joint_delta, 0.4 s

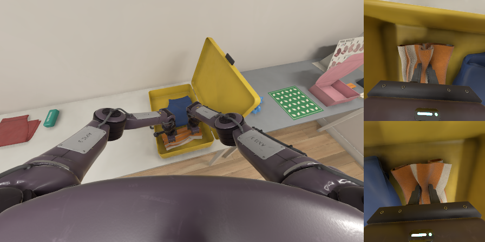R joints 57 -8 -115 17 -52 7 19, 536 -78 37, 1 0 -100, -96 -27 -1, 22. L joints 60 7 -114 50 -51 -7 63, 475 77 34, 0 0 -100, 96 27 0, 14. Torso joints 936. Base. Head 0 58. Camera 126 1 852, 53 0 -85, 0 -100 0

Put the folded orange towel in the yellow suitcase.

R503508506515499492501520 L502502501503498500501527 B500500500
